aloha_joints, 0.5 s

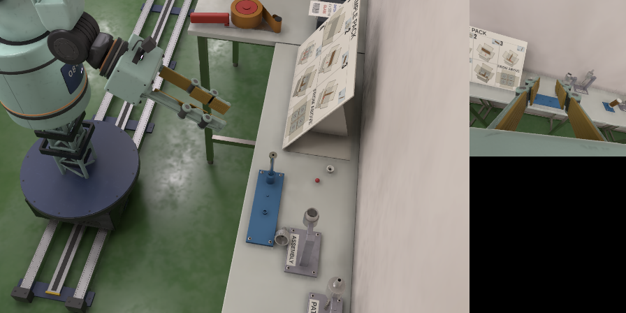R joints 42 27 142 135 53 1, 676 -329 292, 87 -4 -49, 3 -99 12, 46. Torso joints 174. Camera 850 -1036 1172, -10 56 -82, 98 18 0
[0.734, 0.476, 2.471, 2.363, 0.920, 0.018, 0.26, 0.174]

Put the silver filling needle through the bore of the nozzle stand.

[0.557, 0.616, 2.363, 2.601, 0.819, 0.028, 0.26, 0.174]
